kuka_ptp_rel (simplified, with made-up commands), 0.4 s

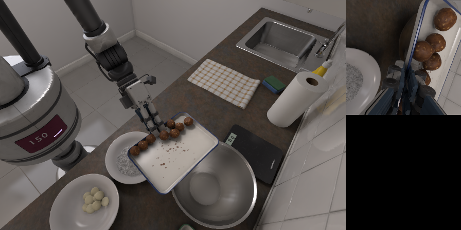R joints -46 38 127 68 -41 71, 478 239 172, 74 -11 -66, 65 -10 75, 6. Torso joints 216. Camera 686 27 663, -34 48 -81, 78 62 4

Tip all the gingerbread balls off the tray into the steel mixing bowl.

PTP_REL {A1 13.17, A2 1.96, A3 -2.27, A4 -12.03, A5 2.95, A6 1.87}
GRIP(0.0)
